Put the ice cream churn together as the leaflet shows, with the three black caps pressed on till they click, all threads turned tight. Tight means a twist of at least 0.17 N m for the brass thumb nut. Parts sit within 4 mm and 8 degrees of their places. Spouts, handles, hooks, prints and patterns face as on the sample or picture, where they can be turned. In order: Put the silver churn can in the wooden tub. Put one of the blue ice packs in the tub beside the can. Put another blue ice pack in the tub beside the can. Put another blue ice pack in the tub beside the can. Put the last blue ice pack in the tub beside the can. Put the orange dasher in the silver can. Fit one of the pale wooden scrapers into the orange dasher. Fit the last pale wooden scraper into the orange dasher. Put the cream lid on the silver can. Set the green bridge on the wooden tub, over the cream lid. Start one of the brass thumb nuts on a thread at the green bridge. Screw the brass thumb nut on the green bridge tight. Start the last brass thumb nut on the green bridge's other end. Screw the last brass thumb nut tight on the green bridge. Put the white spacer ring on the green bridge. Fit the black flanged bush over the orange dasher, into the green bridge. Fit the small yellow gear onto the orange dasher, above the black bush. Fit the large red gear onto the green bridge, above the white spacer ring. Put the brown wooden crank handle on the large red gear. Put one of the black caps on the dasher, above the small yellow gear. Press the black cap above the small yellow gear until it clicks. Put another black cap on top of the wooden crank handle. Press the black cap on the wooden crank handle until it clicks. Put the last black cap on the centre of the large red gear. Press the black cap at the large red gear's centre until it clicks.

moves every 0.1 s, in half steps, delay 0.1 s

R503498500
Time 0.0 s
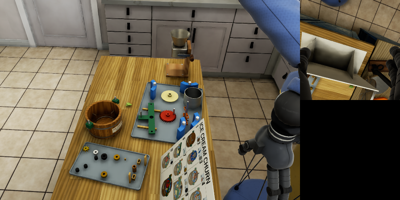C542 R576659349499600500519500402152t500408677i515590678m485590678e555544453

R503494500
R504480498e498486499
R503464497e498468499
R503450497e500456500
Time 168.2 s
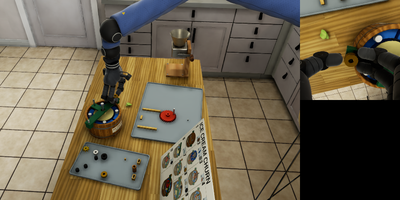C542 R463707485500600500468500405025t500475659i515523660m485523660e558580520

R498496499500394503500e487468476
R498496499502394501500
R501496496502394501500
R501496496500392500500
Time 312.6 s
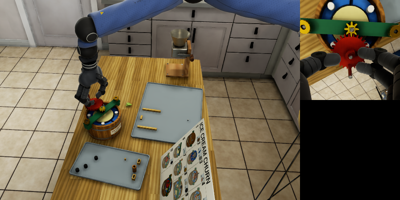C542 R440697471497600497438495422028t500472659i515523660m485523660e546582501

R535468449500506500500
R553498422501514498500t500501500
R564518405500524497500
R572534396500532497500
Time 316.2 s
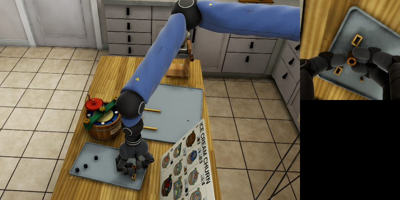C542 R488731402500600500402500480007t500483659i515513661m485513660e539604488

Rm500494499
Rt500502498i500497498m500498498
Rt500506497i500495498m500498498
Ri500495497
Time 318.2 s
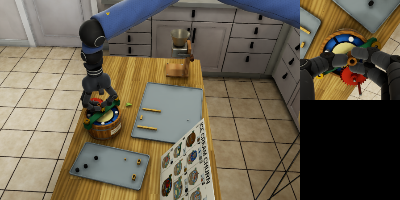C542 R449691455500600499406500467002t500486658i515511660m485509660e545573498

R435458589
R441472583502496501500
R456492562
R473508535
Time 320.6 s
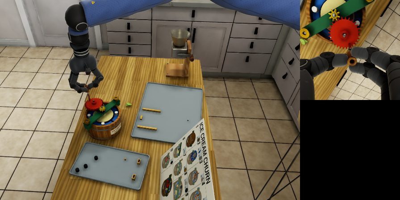C542 R433688477498600499407497463002t500486658i515511660m485509660e542575492

R509504492496500505500
R508508491495500503500
R505508497
R503508497
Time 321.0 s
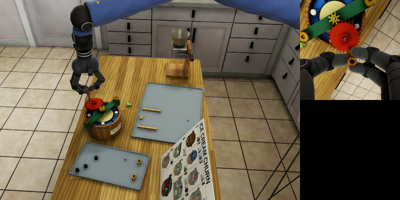C542 R435689476495600495407494464002t500486658i515511660m485509660e545575497

R501508496i500493495
R504510495
R503508497
R503508497
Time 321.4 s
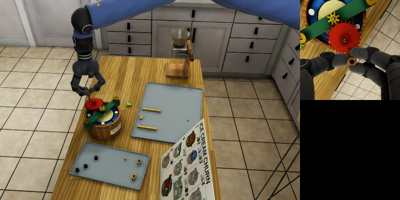C542 R435692476495600495407494464001t500486658i515510660m485509660e545577498

R503508497
R504508498
R503508497
R504508495
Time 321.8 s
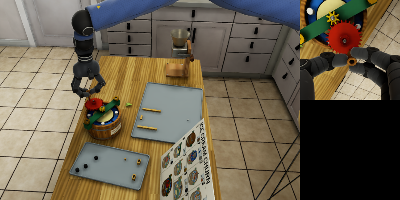C542 R435694476495600495407494464001t500486658i515510659m485509660e545578498

R504510495
R504510498
R503508497
R503506497502500501500
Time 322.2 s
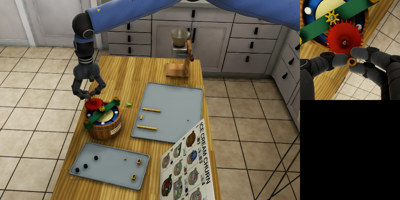C542 R435697476495600495407494464001t500486658i515510659m485509660e544580498

R503508497
R503508497
R503508497
R503506497
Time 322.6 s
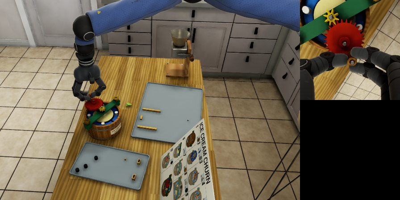C542 R435699476495600496407494464001t500486658i515510659m485509660e544581498

R503504497
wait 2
Ri500494497
Rt500502499i500497499m500498499
Rt500499500i500501500m500501500
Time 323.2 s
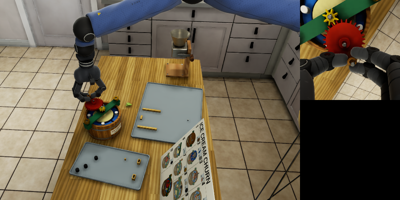C542 R435700476495600496407493463001t500486658i515510659m485509660e544582498

Rt500498500i500502500m500502500
Rt500497500i500503500m500503500
Rt500496500i500504500m500504500
Rt500492500i500509500m500512500
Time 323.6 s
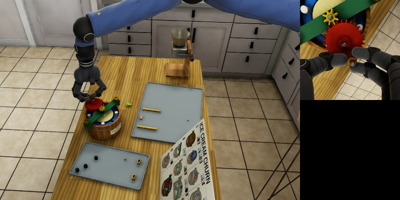C542 R435700476495600496407493463006t500484658i515513660m485511660e544582498

Rt500495500i500510500m500513500
Rm500510500
Ri500503500m500503500
Rm500499500
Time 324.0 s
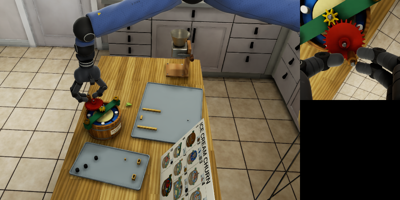C542 R435700476495600496407493463022t500477658i515522660m485523660e544582498

R504484498i500499500
R504470498
R505456494i500499500
R512450489e496474489
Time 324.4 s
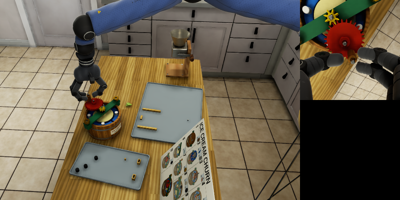C542 R435698476494600496407493464022t500477658i515522660m485522660e545581498

R529460472501492498500
R548482446501480498500
R558508418501458498500
R560526401503436497500
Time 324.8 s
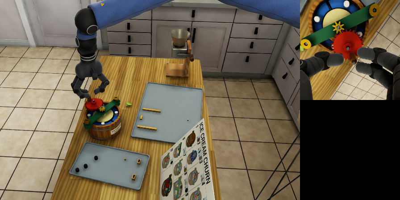C542 R440691470495600496410494457022t500477658i515522660m485522660e547574501

R549538389503424497500e476496454
R535546383503420497500
R523550383504418498500
R514556387503420500500
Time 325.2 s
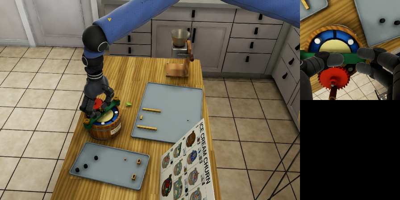C542 R450699448499600497443496418022t500477658i515522660m485522660e544572495

R502562392503420500500
R491568399503422500500e459548403
R486574415502436501500e464564412
R485578440503456503500e473582436
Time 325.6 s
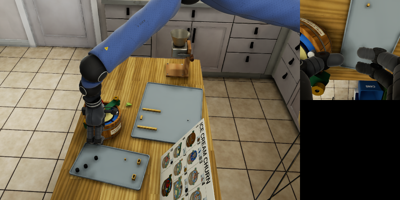C542 R450712426501600499498499400022t500477658i515522660m485522660e536577476

R490566465500476503500e484578466
R497548485
R501526498
R500506500500500503500
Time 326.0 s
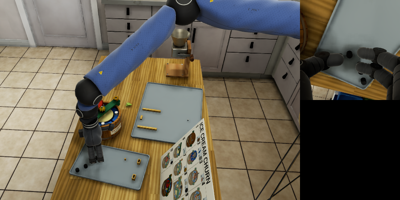C542 R448727417501600500520499402022t500477658i515522660m485522660e532590468

R501496498
R503496497
hold
hold
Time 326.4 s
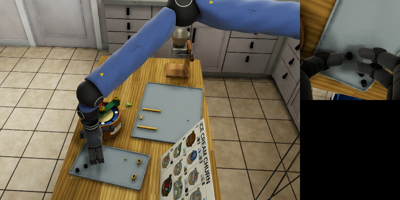C542 R448728417500600500520500402022t500477658i515522660m485522660e532590468

R501498498
R500498500
hold
hold
R503508497
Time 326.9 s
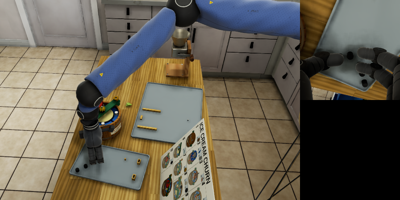C542 R447728418500600500520500402022t500477658i515522660m485522660e532591468

R503516497501500498500
R503518497
R503514497
R503512497
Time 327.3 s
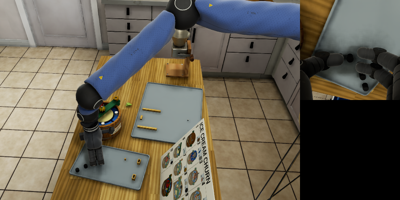C542 R448731417501600500520500402022t500477658i515522660m485522660e532593466

R503510497
hold
hold
hold
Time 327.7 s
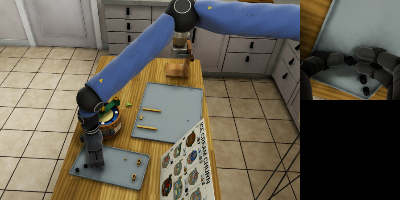C542 R448734417501600500520500402022t500477658i515522660m485522660e532595466

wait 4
Rt500504500i500495500m500495500
hold
Rt500504500i500495500m500495500
Rt500503500i500495500m500495500
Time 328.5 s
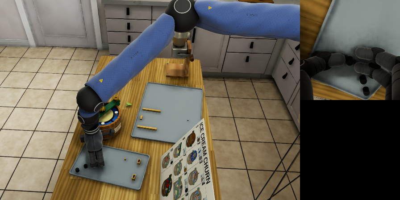C542 R448733417500600500520500402015t500480658i515518660m485518660e532595466

Rt500503500i500495500m500495500
Rt500503500i500495500m500495500
Rt500504500i500495500m500495500
Rt500499500i500495500m500501500
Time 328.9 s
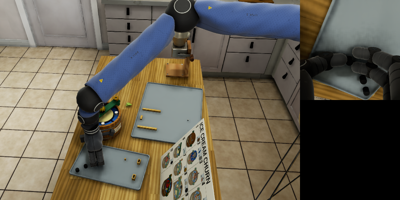C542 R448733417500600500520500402007t500483659i515513660m485513660e532595466

Ri500495500m500501500
Rt500501499i500500499m500498499
Rt500504498i500500498m500496498
Rt500507497i500498498m500494498
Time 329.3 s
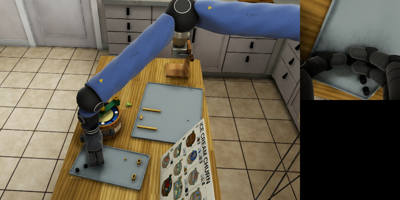C542 R448733417500600500520500402005t500483658i515509660m485513660e532595466

R503488497
R503474497
R502450501m500493497
R502426507i500499500
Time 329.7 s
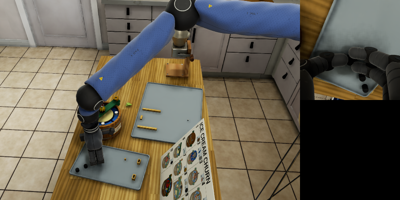C542 R448730417500600500520500402003t500485658i515507658m485514661e532593466

R503406521e509440521
R505396544
R506396565500500500500
R508410587
